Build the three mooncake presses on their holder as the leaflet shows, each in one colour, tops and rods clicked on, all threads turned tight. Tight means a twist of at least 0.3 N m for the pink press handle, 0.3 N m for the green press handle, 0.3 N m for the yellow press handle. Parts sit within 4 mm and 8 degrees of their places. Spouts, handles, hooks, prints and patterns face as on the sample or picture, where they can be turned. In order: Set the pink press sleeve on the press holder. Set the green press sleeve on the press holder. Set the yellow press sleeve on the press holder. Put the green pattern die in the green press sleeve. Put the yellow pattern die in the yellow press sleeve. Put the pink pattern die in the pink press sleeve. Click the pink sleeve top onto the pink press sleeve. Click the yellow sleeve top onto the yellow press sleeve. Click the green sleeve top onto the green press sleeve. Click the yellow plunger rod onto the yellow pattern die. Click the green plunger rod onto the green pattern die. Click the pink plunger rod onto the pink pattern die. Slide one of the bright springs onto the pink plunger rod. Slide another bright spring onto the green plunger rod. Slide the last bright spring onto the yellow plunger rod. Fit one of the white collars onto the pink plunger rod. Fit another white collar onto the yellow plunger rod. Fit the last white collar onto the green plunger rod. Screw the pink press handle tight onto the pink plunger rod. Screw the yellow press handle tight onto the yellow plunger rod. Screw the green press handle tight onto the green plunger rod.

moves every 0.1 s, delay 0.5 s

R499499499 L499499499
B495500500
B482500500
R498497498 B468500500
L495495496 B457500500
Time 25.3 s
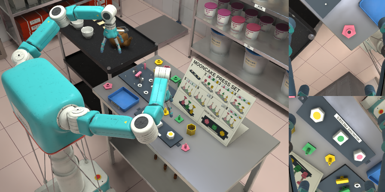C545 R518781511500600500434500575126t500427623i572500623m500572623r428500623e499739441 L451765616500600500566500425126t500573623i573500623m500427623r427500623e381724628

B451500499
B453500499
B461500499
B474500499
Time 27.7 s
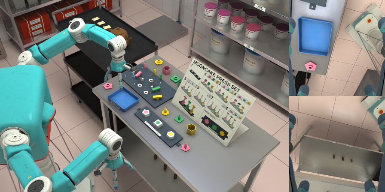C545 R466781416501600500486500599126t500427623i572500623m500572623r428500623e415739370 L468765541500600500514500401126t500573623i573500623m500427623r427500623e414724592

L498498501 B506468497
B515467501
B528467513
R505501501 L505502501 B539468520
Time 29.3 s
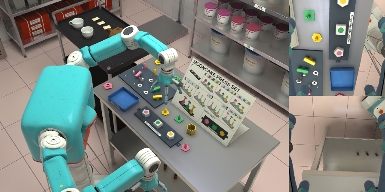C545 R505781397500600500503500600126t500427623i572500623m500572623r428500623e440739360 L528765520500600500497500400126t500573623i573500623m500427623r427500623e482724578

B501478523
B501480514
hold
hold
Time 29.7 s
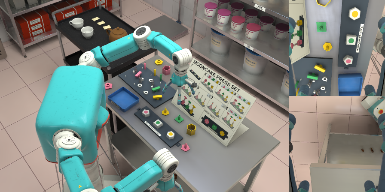C545 R518781397500600500503500600126t500427623i572500623m500572623r428500623e455739360 L541765520500600500497500400126t500573623i573500623m500427623r427500623e497724577

R497498500
hold
hold
hold
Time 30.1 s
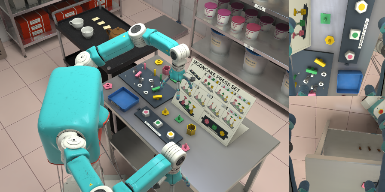C545 R525781404500600500496500600126t500427623i572500623m500572623r428500623e466739362 L539765528500600500504500400126t500573623i573500623m500427623r427500623e491724582

hold
hold
hold
L499499502t500499500i499500500m500501500r501500500 B500500500
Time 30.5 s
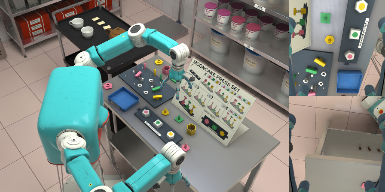C545 R525781404500600500496500600126t500427623i572500623m500572623r428500623e466739362 L538765528500600500504500400126t500573623i573500623m500427623r427500623e491724582

L499503510t500491500i491500500m500509500r509500500
L498508520500499500500t500488500i488500500m500512500r512500500
L499514533500498500500t500489500i489500500m500511500r511500500
L499519542500498500500t500491500i489500500m500511500r511500500
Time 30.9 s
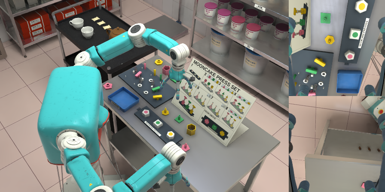C545 R525781404500600500496500600126t500427623i572500623m500572623r428500623e466739362 L538765529500600500504500400126t500573623i573500623m500427623r427500623e491724582

L497519545500497500500t500494500i489500500m500511500r511500500
L497519546500497500500t500495500i489500500m500511500r511500500
L498520546500498500500t500495500i489500500m500511500r511500500
L499520546500498500500t500494500i489500500m500511500r511500500
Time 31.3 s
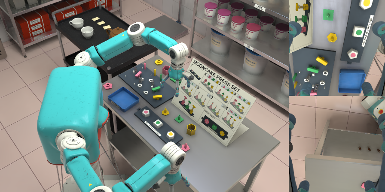C545 R524781404500600500496500600126t500427623i572500623m500572623r428500623e466739362 L538768535500600500505500400113t500563623i563500624m500437624r437500624e490725586

L498519545500497500500t500493500i496500500m500504500r504500500
L498519545500497500500t500492500i495500500m500505500r505500500
L498520546500498500500t500491500i496500500m500504500r504500500e482507524
L498520546500498500500t500500499i494500499m500506499r506500499
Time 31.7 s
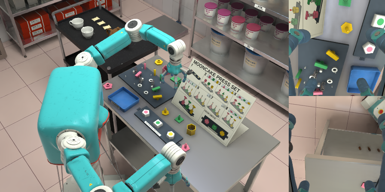C545 R525781404500600500496500600126t500427623i572500623m500572623r428500623e466739362 L537777555500600500509500400093t500555624i551500623m500449623r449500623e485729603

L498519545500497500500t500487498i476500494m500524494r524500494
L498520545500497500500t500497499i496500499m500504499r504500499
L499520546500498500500t500484497i485500496m500515496r515500496
L499520546500498500500t500502500i512500502m500488502r488500502
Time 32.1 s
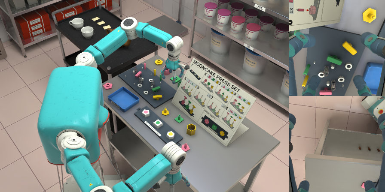C545 R525781404500600500496500600126t500427623i572500623m500572623r428500623e466739362 L537787575500600500513500401077t500547624i544500624m500456624r456500624e478735616

L498520546500497500500t500503501i510500502m500490502r490500502
L498519545500497499500t500507502
L499519546500497499500
L499519545500498500500
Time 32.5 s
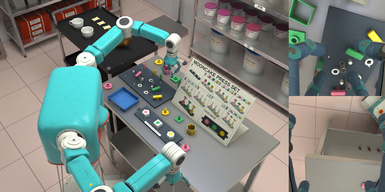C545 R525781404500600500496500600126t500427623i572500623m500572623r428500623e466739362 L536796595500600500517500401055t500538622i530500621m500470621r470500621e471738624

L499519543500498500500
L499518541500498500500
L498514533500498500500
L499509522
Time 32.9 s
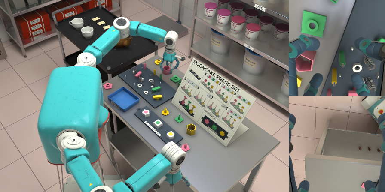C545 R525781404500600500496500600126t500427623i572500623m500572623r428500623e466739362 L535805616500600500521500402066t500540623i539500623m500461623r461500623e465743630

L499504511
hold
hold
hold
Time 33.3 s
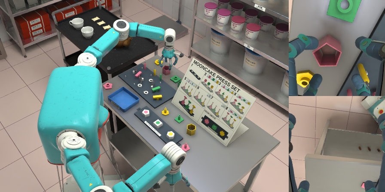C545 R525781404500600500496500600126t500427623i572500623m500572623r428500623e466739362 L534814635499600499524500403067t500541623i540500623m500460623r460500623e463748632

L500498500
L499499500
L498506499500500499500e499497500
L496513499501499499500e497502502
L497517500e499506501
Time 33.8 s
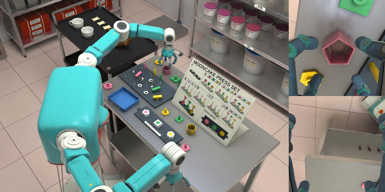C545 R525781404500600500496500600126t500427623i572500623m500572623r428500623e466739362 L534816639500600500524500403068t500541623i540500623m500460623r460500623e463750632

L498518500
L499515500
L499511500
L499505500
hold
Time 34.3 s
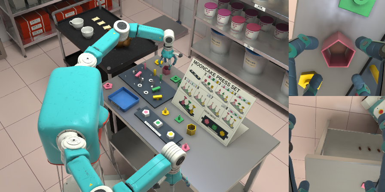C545 R525781404500600500496500600126t500427623i572500623m500572623r428500623e466739362 L534819639500600500525500403068t500541623i540500623m500460623r460500623e463750633

hold
hold
hold
L499498500
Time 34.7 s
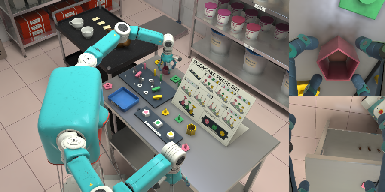C545 R525781404500600500496500600126t500427623i572500623m500572623r428500623e466739362 L533827639500600500525500403068t500541623i540500623m500460623r460500623e463753632

L499497500
hold
L499498500
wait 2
Lt500491500i492500500m500508500r508500500
Lt500488500i488500500m500512500r512500500
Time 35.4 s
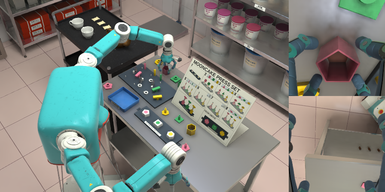C545 R525781404500600500496500600126t500427623i572500623m500572623r428500623e466739362 L533827639500600501525500403068t500541623i540500623m500460623r460500623e463753632

Lt500491500i491500500m500509500r509500500
Lt500491497i486500496m500514496r514500496
Lt500497500i497500500m500503500r503500500
Lt500492498i490500497m500511497r511500497
Lt500484494i480500492m500522491r522500491
Lt500478490i471500486m500531485r531500485
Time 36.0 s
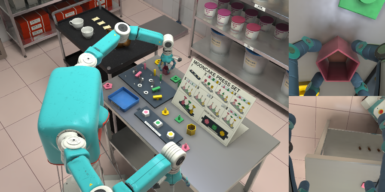C545 R525781404500600500496500600126t500427623i572500623m500572623r428500623e466739362 L533827639500600500525500403052t500532623i533500623m500467623r467500623e463753633

L499493500t500482492i475500489m500528487r527500487
L499482500t500485494i479500491m500524490r524500490
L502476491t500486494i481500492m500523491r522500491
L508478475t500487495i482500493m500522492r521500492
L513485461500501500500i483500493m500521492
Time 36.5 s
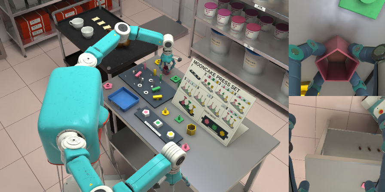C545 R525781404500600500496500600126t500427623i572500623m500572623r428500623e466739362 L533827639500600500525500403044t500528623i528500622m500470623r470500623e463753633

L514490453t500488495r520500492
L507493450t500488496i484499494m499520493
L496494449i484499494m499520492r520499493
L486494451
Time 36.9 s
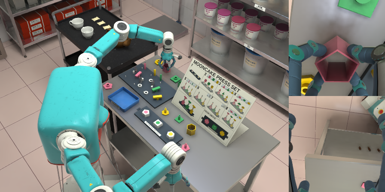C545 R525781404500600500496500600126t500427623i572500623m500572623r428500623e466739362 L534821637501600500525500403043t500527622i527500622m500471623r471500622e463750633

L477495453
L472495455t500489496i485499495m499519493r518499493
L471495455500501501500i486499495m499518494r518499494e499490499
L471495455t500490496i486499495m499518494r517499494
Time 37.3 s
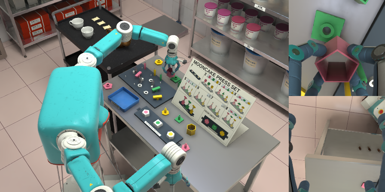C545 R525781404500600500496500600126t500427623i572500623m500572623r428500623e466739362 L539816618501600500525500403043t500527622i527500622m500470623r471500623e468748629

L472495455i486499495m499517494r517499494
L472495456i487499496m499517494r517499494
L471495456500500500500i487499496m498518494r517499494
L471495455i486499495m498518493r518499493
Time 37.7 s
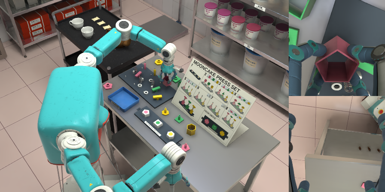C545 R525781404500600500496500600126t500427623i572500623m500572623r428500623e466739362 L532815599501600501524500403043t500527623i527500622m500470623r470500623e467746629

L472495455i486498495m498518494r517498494
L472495456i486498495m498518494r517498494
L473495457i486498495m498518494r517498494e520494477
L476495463i486498495m498518493r518498493
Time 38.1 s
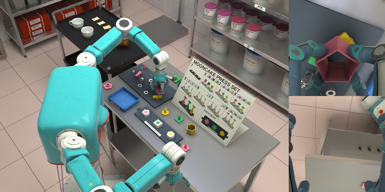C545 R525781404500600500496500600126t500427623i572500623m500572623r428500623e466739362 L519813577501600500524500403044t500527623i527500622m500470623r470500623e469743627

L482496472i486498495m498518493r517498493
L489497483500500500500i486498495m498518493r517498493
Li486498495m498518494r517498494
L498499499i485498495m498519493r518498494
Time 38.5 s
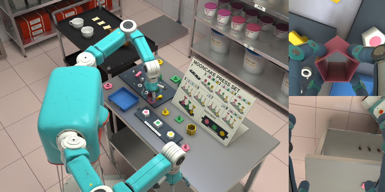C545 R525781404500600500496500600126t500427623i572500623m500572623r428500623e466739362 L507811556501600500523500403044t500527623i527500622m500470623r470500623e476742620

Lt500489496i485498494m498519493r518498493
Li485498494m498519493r518498493
L500503500i485498495m498519493r518498493
L502510499i486498495m498519493r519498493
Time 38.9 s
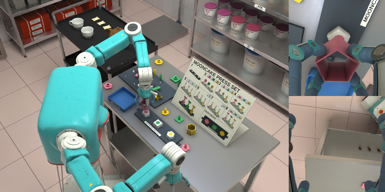C545 R525781404500600500496500600126t500427623i572500623m500572623r428500623e466739362 L499810544501600500524500403044t500527623i528500622m500470623r471500622e483740612

L502515499t500490496i486498495m497519493r519498493
L502515499i486498495m497519493r518498493
L501513499i486498495m497519493r518498493
L500510500i486498495m497519493r519498493
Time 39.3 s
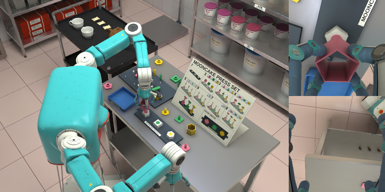C545 R525781404500600500496500600126t500427623i572500623m500572623r428500623e466739362 L499810543501600500524500403044t500527623i527500622m500470623r470500622e483740612

L500508500t500489496i485498495m497520492r519498493
L499509500i485497494m497520492r520498492
L499510500i485497494m497520492r520497492
L499509500i485497494m497520492r520497492
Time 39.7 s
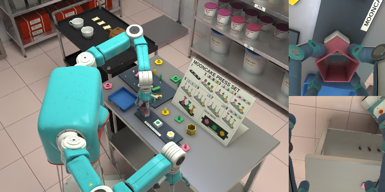C545 R525781404500600500496500600126t500427623i572500623m500572623r428500623e466739362 L500816543501600500524500403044t500527622i527500622m500470623r470500622e484744611

L499506500i485497495m497520492r520497493
Li485497495m497520492r520497493
Li485497494m497520492r520497492
L500500500i485497494m497520492r520497492
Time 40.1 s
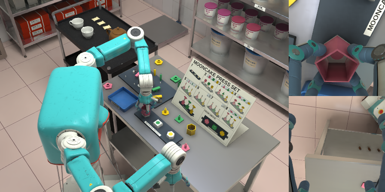C545 R525781404500600500496500600126t500427623i572500623m500572623r428500623e466739362 L500821543501600500524500403043t500527622i527500622m500470623r471500622e485747611

Li485497494m497520492r520497492
Lt500495498i493499498m498510497r510499497
L499499500t500501500i500500501m500501500r501500500
Lt500502500i501500500m500499500r499500500
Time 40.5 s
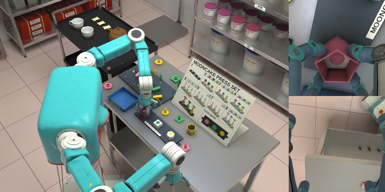C545 R525781404500600500496500600126t500427623i572500623m500572623r428500623e466739362 L500824543501600500523500403043t500527622i527500622m500470623r471500622e486749611

L500498500t500503500i503500500m500498500r497500500
L499492500t500503500i503500500m500497500r497500500
L499482500t500508500i509500500m500492500r492500500
L502476507t500510500i510500500m500491500r491500500
